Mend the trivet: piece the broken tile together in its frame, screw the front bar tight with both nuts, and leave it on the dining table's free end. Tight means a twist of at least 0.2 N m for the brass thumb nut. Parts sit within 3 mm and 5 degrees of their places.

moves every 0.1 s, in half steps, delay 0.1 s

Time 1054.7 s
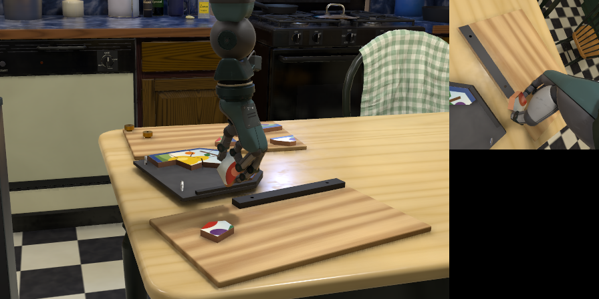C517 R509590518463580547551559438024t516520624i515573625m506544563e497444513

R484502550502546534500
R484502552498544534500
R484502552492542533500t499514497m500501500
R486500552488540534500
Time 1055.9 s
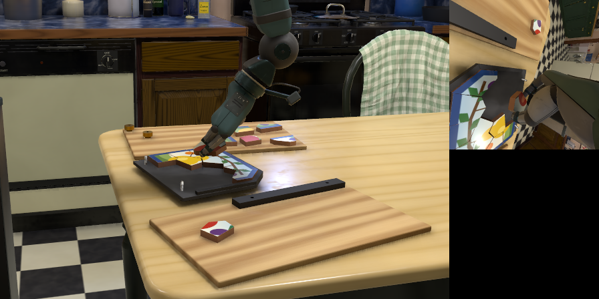C517 R499592553456576549449524417024t514520624i515573625m506545563e500463548

R495530525468516516500
R497522512479510510500
R498512502
R500504498498502502500
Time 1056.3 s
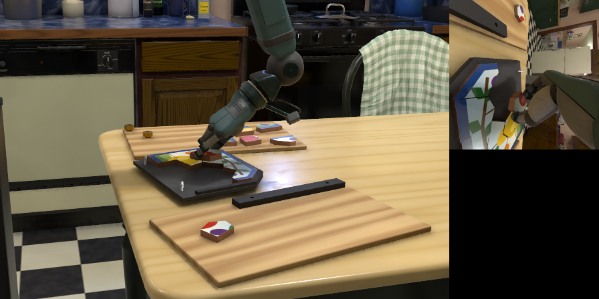C517 R497598557452580537439500420024t514520624i515573625m506545563e498475553

hold
hold
hold
R500502500504498504500
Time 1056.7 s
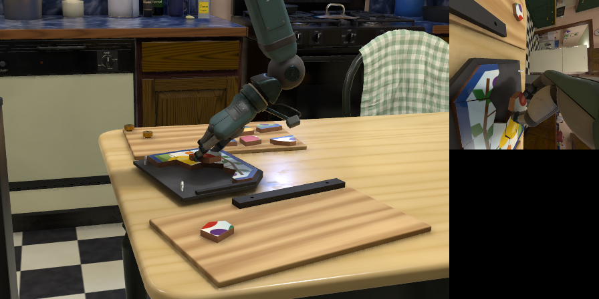C517 R497598557452580537439500421024t514520624i515573625m506545563e498475553

R502506498507494507500
R502518498507494511500
R502526498507494511500
R500530498
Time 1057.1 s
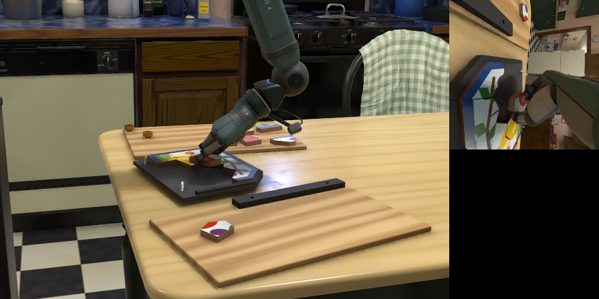C517 R497601557445574538443500418024t514520624i515573625m506545563e496483552

R500530498t501510499i502489498
R500522498t500503500i500496500
R500514500t500499500i500501500
Rt500497500i500503500
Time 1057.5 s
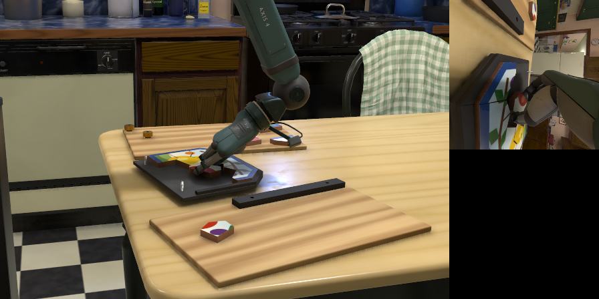C517 R497606557444573539443500418026t514518624i515574626m506545563e494490551

R500502500t500496500i500504500
hold
Rt500499500i500502500m500499504
R500496500m500498507
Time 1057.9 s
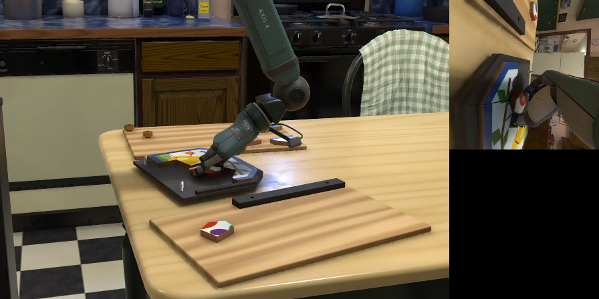C517 R497606557444574539443500418031t514515624i515578626m506545564e494490551

R500492500m500498507
R500484498t501500500m500500506
R500478498502500496500m500501504
R502480496502504480500m500501503
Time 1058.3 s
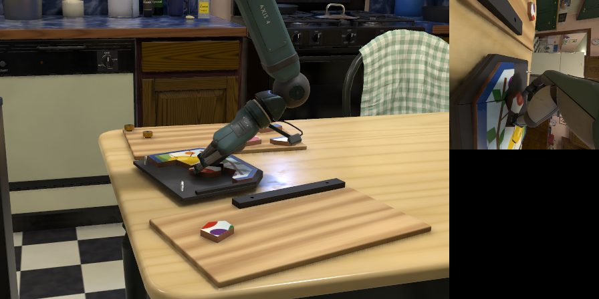C517 R497603557445574539443501418031t515515624i515578626m506543572e496485551

R499484494500508464500m500500502
R499486492501512454500
R499490492501512454500
R497498494500510468500
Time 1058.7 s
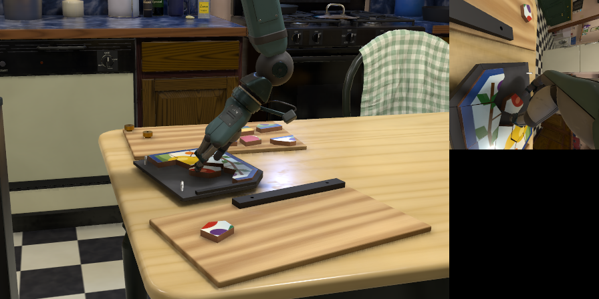C517 R499601555473586543440520423031t515515624i515578626m506543574e499464551

R498508498500506484500
R500514500
R500514502
R500510502
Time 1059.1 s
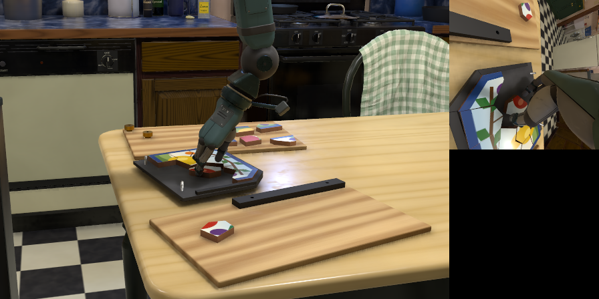C517 R499603555481588543440524424031t515515624i515578626m506543574e499463551

R500504500
hold
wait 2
R502500502
R506500501
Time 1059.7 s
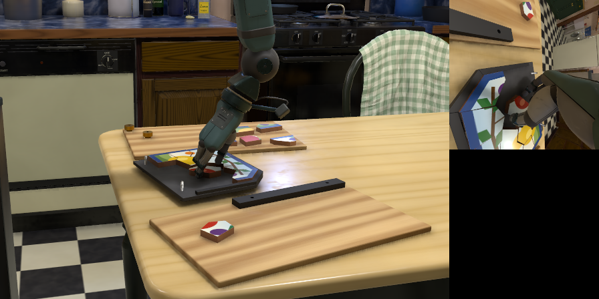C517 R499604555480588543440524424031t515515624i515578626m506543574e499464551

R508500501
R506500501500500500500
R505500507500498500500
R506500513500496500500
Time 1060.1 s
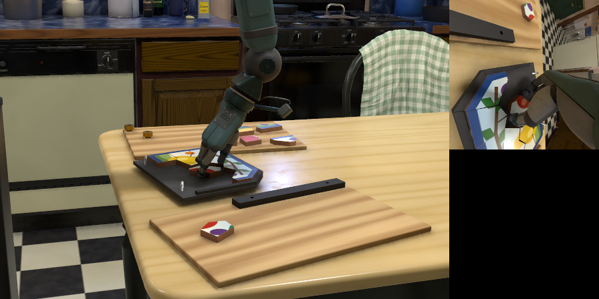C517 R500604555480588543440524424031t515515624i515578626m506543574e499465551

R506500519500494500500
R505500524500494500500
R504500520500494500500
R503500512
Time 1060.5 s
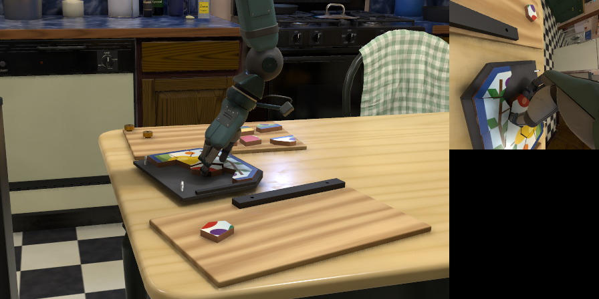C517 R501604560479588542443524421031t515515624i515579626m506543574e498465555

R503500506500498500500
hold
hold
hold
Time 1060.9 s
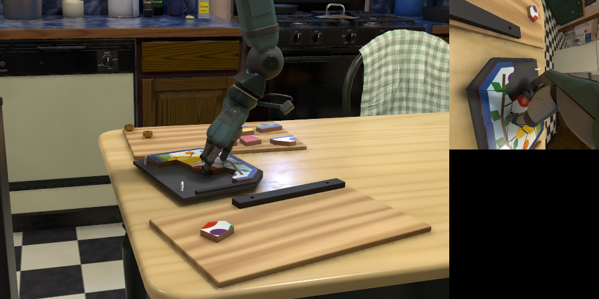C517 R502604561478588542444524421031t515515624i515579626m506543574e498466556

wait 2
R500490498
R500480498
R500462496504496498500
R499448490509492495500t500496500i500503500
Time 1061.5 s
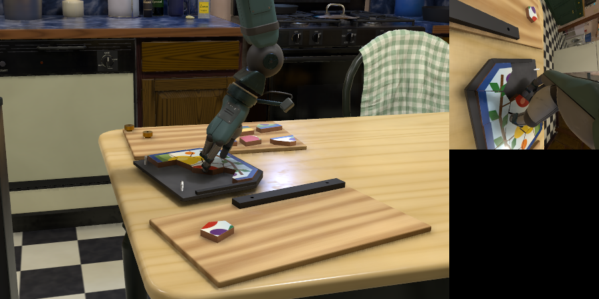C517 R502601561478588542444524421031t515515624i515579626m506543574e498461555

R501454474519484486500
R501470456526476479500t500497500
R499484438527474475500
R500494426525472471500
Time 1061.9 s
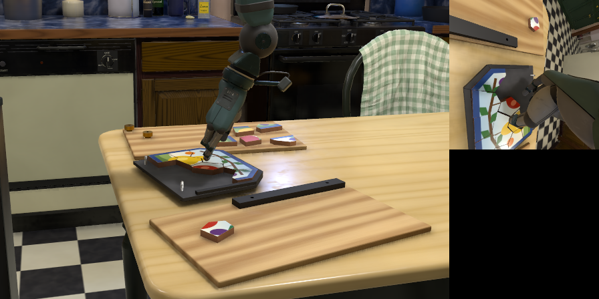C517 R502592554482583553459542419036t515512624i515581626m506543574e500448545

R499500420520472467500
R499502418514472466500
R499500422508470465500
R499500422504468465500
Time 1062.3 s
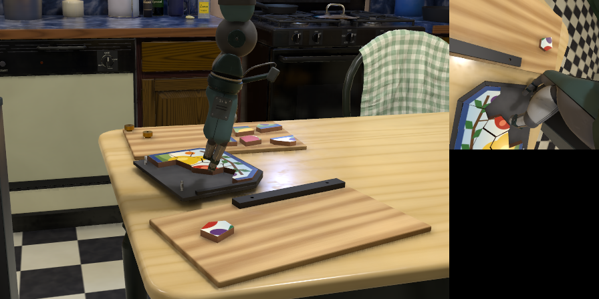C517 R502592536489579561488560421036t515512624i515581626m506543574e500445526

R499500422498468466500
R501500421492468467500
R501498421486466467500
R499498422482464470500
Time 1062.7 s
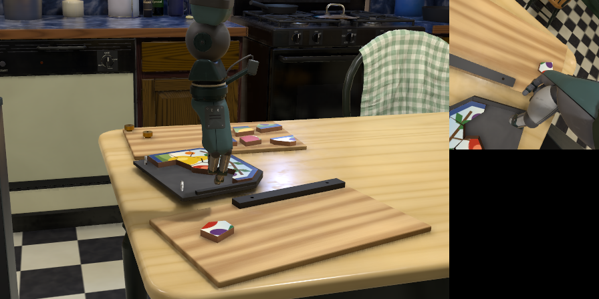C517 R503592519495582557523556421036t515512624i515581626m506543574e497445509

R499498422477464470500
R499498422471462473500
R501500421467462478500
R499506424464462480500
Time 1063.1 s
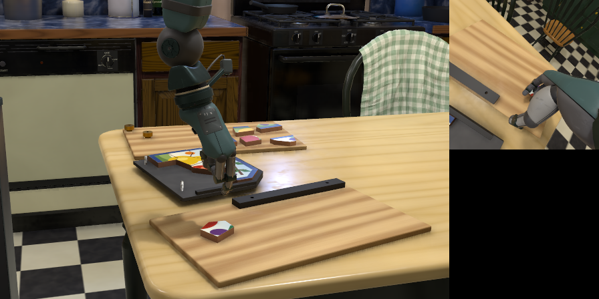C517 R503592502499592540554534423036t515512624i515581626m506543574e492447497

R499520434460462482500
R498532448460462484500
R498532466467470490500
R498524482477480495500
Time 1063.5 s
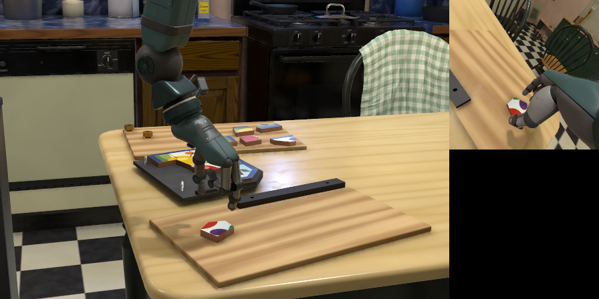C517 R503597489503599513577506436036t515512624i515581626m506543574e490457490

R499512492490490497500
hold
hold
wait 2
R500502500
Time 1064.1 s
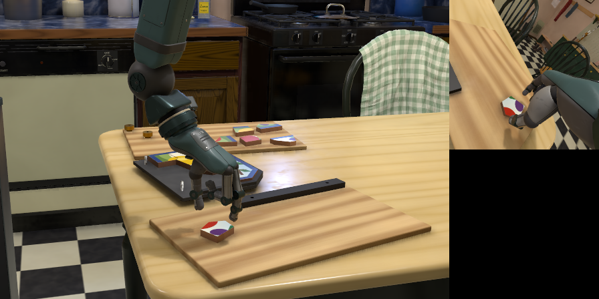C517 R503599487504600506581500441036t515512624i515581626m506543574e489460489

R500508500
R502518500
R502526500
R500530500
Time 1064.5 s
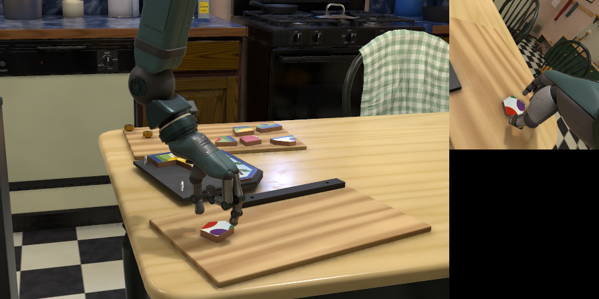C517 R503603487504600506581500441036t515512624i515581626m506543574e489463489

R500530500t500502500i500499500
R500520500t500506500i500495500m500500499
R498512500t500501500i500500499m500500501
R500504500i500500499m500500501
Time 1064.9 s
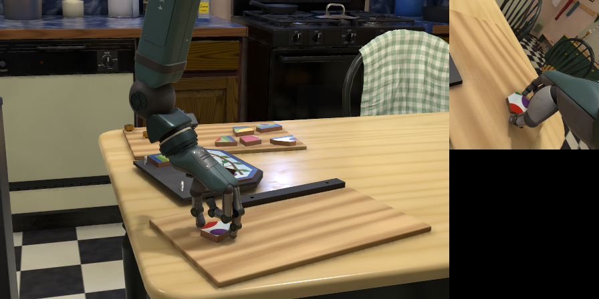C517 R503607487504600506581500441031t515515624i515579626m506543574e489468490

Rt500499500i500501500
Rt500504500i500495500
Rt500505500m500500499
Rt500505500i500495500
Rt500504500i500496500
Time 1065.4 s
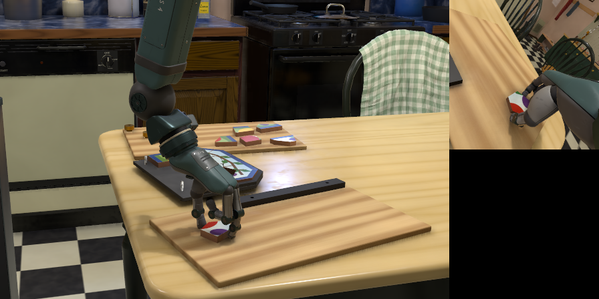C517 R503607487504600506581500441027t515517625i515576625m506543574e489468490

Rt500500499i500499500
Rt500504499i500496499
Rt500509499i501491499m500500497
Rt501513498i502488498
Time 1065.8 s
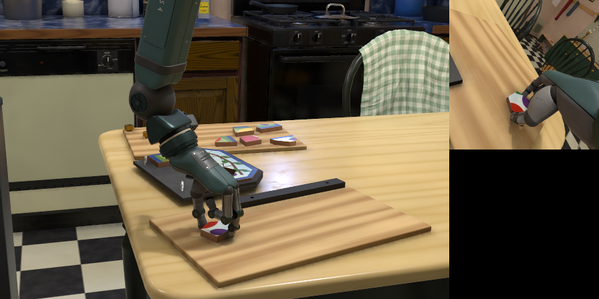C517 R503607487504600506581500441025t515519624i515574625m506543574e489468490

Rm500500497
Rt501514498i501487498m500500497
Rt501513498m500500497
Rm500500497
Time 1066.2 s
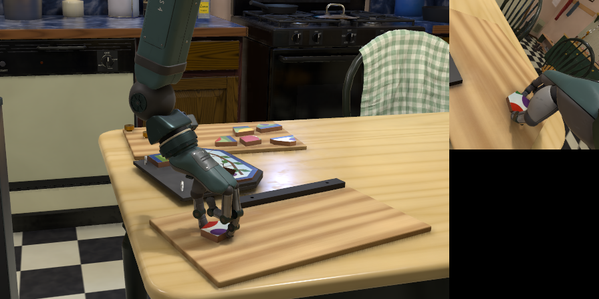C517 R503607487504600506581500441023t515520624i515573625m506544569e489468490

Rm500500497
hold
R500494500m500500497
R500484500
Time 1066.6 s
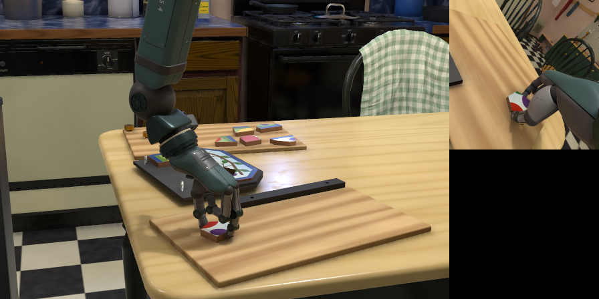C517 R503607487504600506581500441023t515520624i515573625m506544566e489468490

R500464504
R499448510500498498500m500501498
R497448530502496498500
R496460557504492498500
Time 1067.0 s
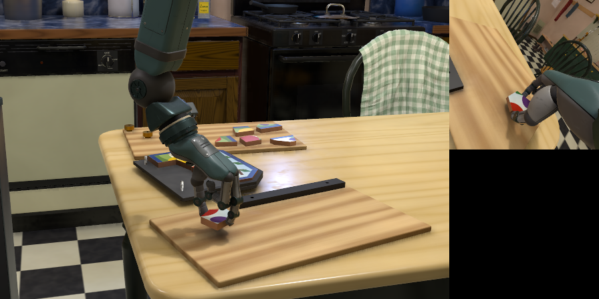C517 R503599488505600506581500442024t515520624i515573625m506544563e491459491

R496480585504484498500
R494494607504476498500
R494500621504472498500
R494500627506470497500
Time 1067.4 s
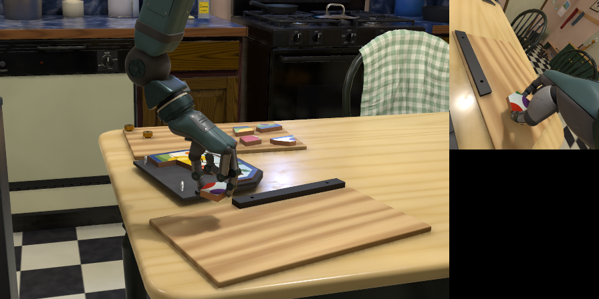C517 R502595507505599509588500453024t515520624i515573625m506545563e497459507

R494502627506468497500
R494504623506468499500
R494508609506472499500
R496510589506478499500
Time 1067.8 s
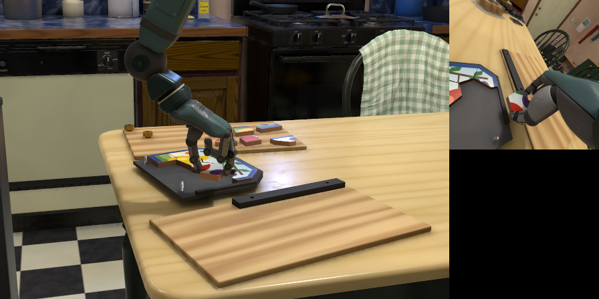C517 R500596533504599514597500474024t515520624i515573625m506545563e501462529

R499510561506486497500
R500508536504492500500
hold
R499500506
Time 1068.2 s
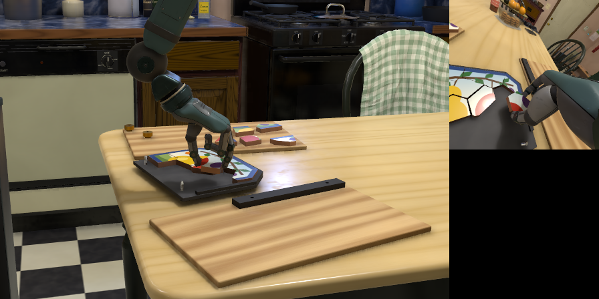C517 R500597544503598517599500484024t515520624i515573625m506545563e501464538

hold
hold
R500500500
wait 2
R500502500
R498506500
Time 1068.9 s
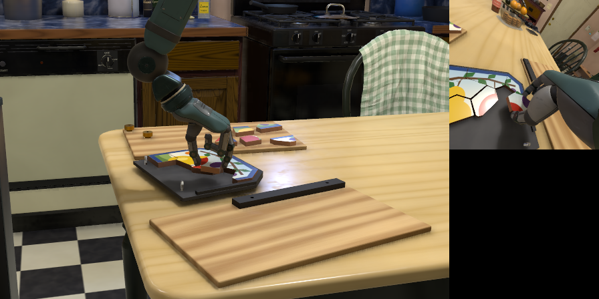C517 R500598544503598517599500484024t515520624i515573625m506545563e501464538

R498514500
R498522500
R500528500
R500528500
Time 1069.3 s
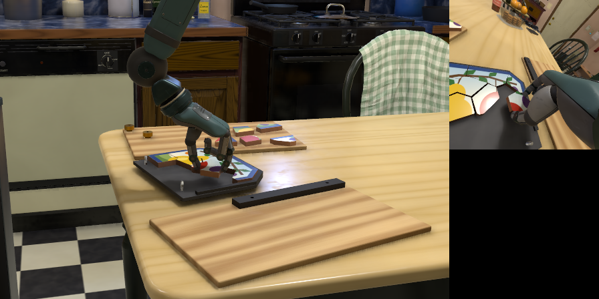C517 R499601544503598518599500484024t515520624i515573625m506545563e501468539

R500522500
R500514500t500510498i502490498
Rt500503500i501497500
Rt500499500i500501500
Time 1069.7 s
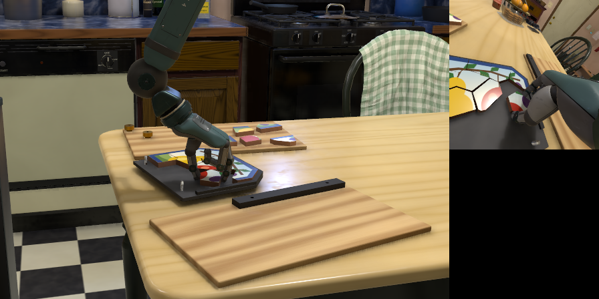C517 R500605545503598518599500484024t515520624i515573625m506545563e500472539

Rt500497500i499503500
Rt500496500i499504500
Ri500503500
Rm500499504
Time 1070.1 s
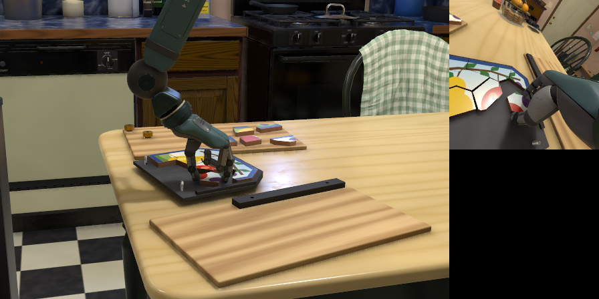C517 R500605545503598518599500484030t515516624i515578626m506545563e500472539

Rm500499506
Rm500500506
Rm500500506
Rm500500505
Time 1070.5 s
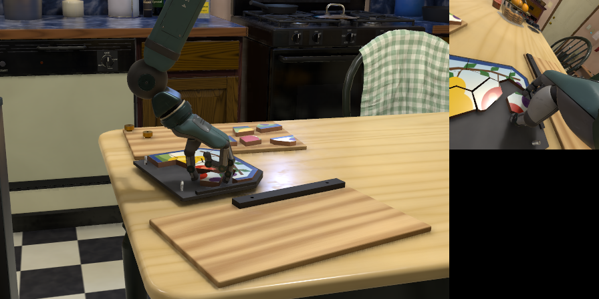C517 R500605545503598518599500484031t515515624i515578626m506544570e500472539

R500498500m500500504
R500494500
R500486500500500498500
R500480496500498496500m500500501
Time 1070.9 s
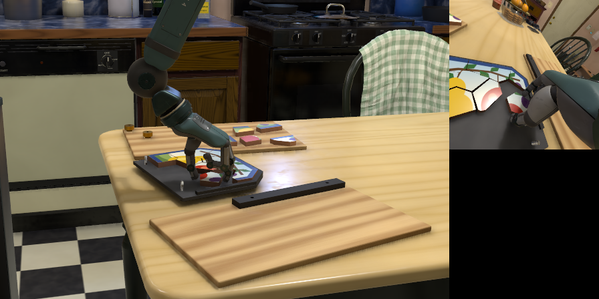C517 R500604545503598518599500484031t515515624i515578626m506544574e501470539

R503482488491492491500
R505486477482486482500
R507492469477482474500
R506496467475484471500
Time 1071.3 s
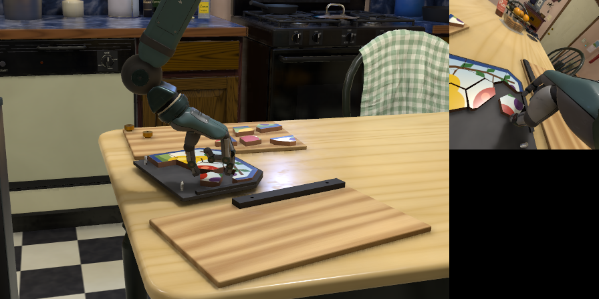C517 R501601540514599507599486493031t515515624i515578626m506544574e500472535

R503504477481490478500
R501512490491496489500
R500516496
R500514498
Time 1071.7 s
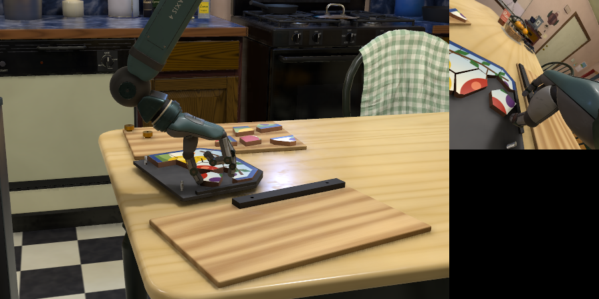C517 R502603536524597500597476500031t515515624i515578626m506544574e499478533

R500508500
hold
hold
hold
hold
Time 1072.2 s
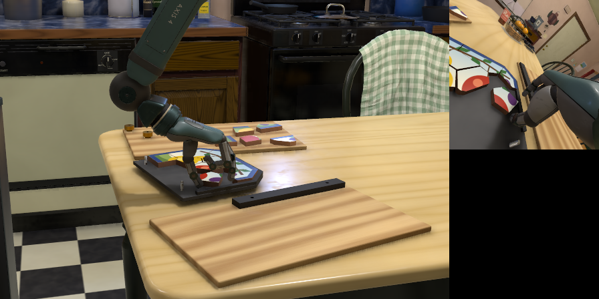C517 R502604536524597500597476500031t515515624i515578626m506544574e499479533

R502500504500498500500
R505500507
R510500515500496500500
R514500521500494500500
R517500524500492500500
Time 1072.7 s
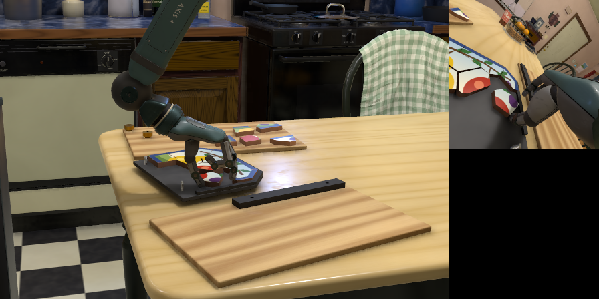C517 R503604539524597501597476502031t515515624i515578626m506544574e499479535

R517500526500492500500
R517500526500492500500
R517500524500492500500t500501500
R514500519
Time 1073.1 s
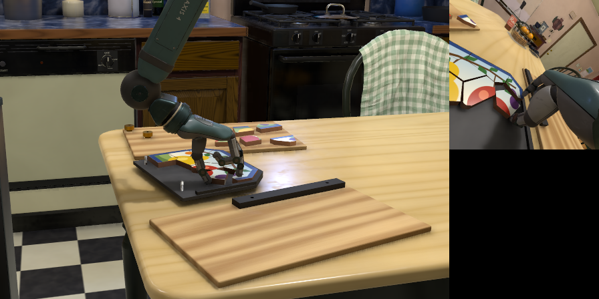C517 R507604544524597502597476508031t515515624i515578626m506544574e499477540

R510500513500496500500
R505500507t501501500
hold
Rt501500500
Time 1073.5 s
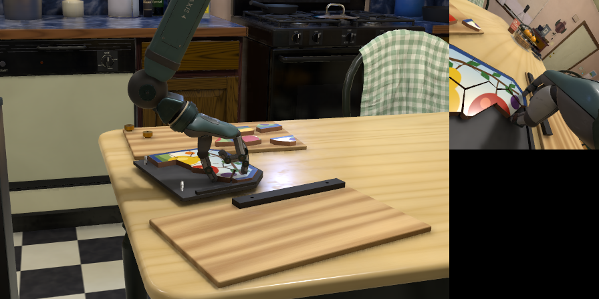C517 R509604546524597502597476511031t515515624i515578626m506544574e499476542

hold
hold
hold
R500494500
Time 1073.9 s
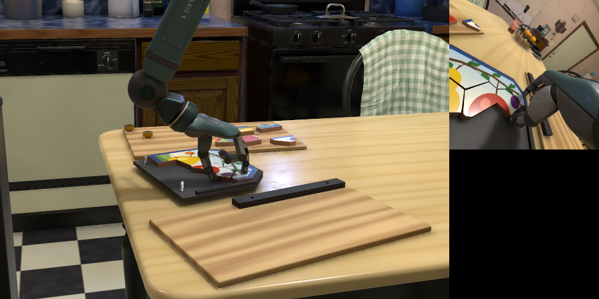C517 R509604546524597502597476511030t515516624i515578626m506544574e499476542

R498488502
R496484504500498500500
R493484511500496500500
R487488526500492500500
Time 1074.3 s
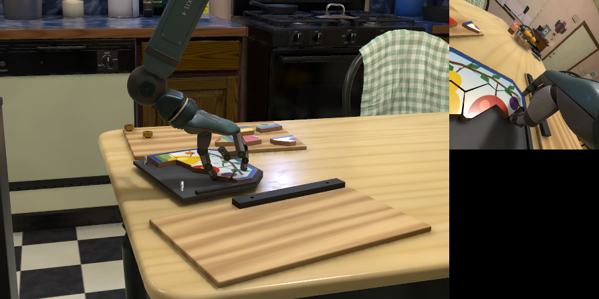C517 R508601547524597502596476512031t515515624i515578626m506544574e500474543

R478496537500488500500
R481506530500490500500
R488514517
R497516506502498500500
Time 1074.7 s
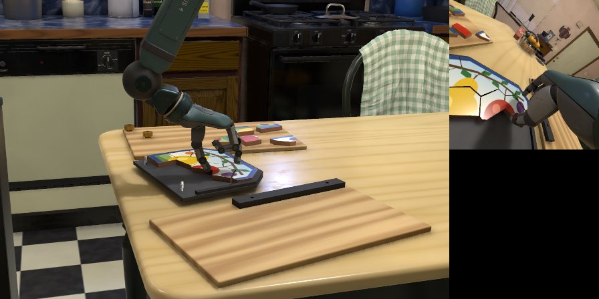C517 R504601553523597504595476518031t516515624i515578626m506544574e499476548

R500514502
R500510502
hold
R500500500
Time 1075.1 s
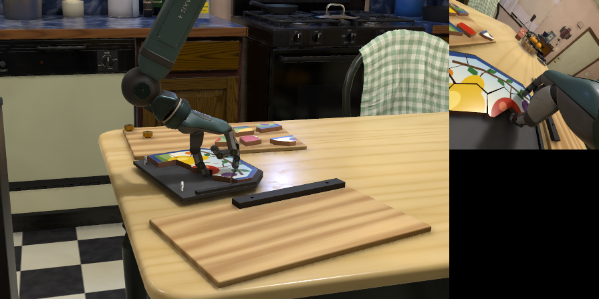C517 R504604554524597505595476518031t515515624i515578626m506544574e498478549

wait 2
R502500500
R506500499500500500500
R508500499
R508500499
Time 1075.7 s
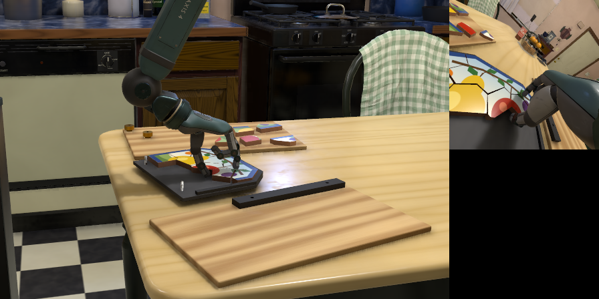C517 R505604554524597505595476518031t516515624i515578626m506544574e498477548

R506500499
hold
R500500500500500500500
hold
